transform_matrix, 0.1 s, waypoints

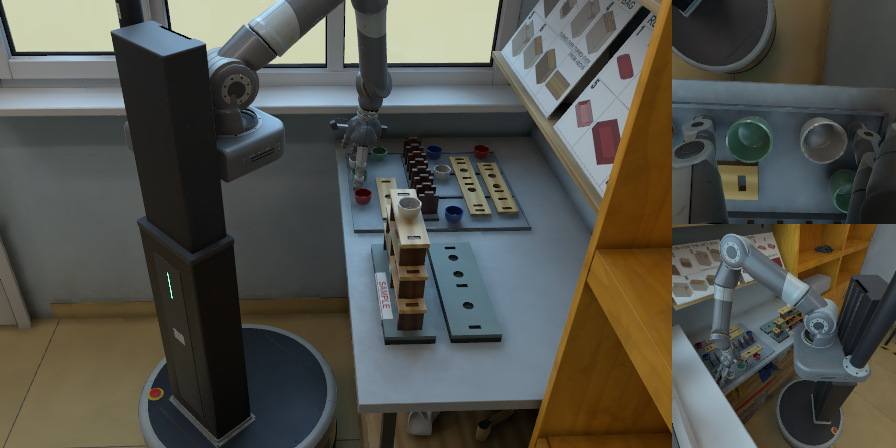R 509 10 30, -11 11 -99, 69 73 1, 152, tips 0 -93 176, 30 123 158, 0 90 178, -30 125 157. Base. Camera -738 -1117 1015, 59 57 -58, 70 -71 1
matrix: -0.720 0.686 -0.108 0.509 0.677 0.728 0.109 0.010 0.153 0.005 -0.988 0.030; gripper: 0.152; thumb: 0.000 -0.093 0.176; index: 0.030 0.123 0.158; middle: 0.000 0.090 0.178; ring: -0.030 0.125 0.157
base: 0.000 0.000 0.000

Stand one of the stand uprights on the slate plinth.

matrix: -0.719 0.687 -0.102 0.504 0.677 0.726 0.119 0.016 0.156 0.016 -0.988 0.028; thumb: 0.000 -0.094 0.175; index: 0.030 0.124 0.157
base: 0.000 0.000 0.001
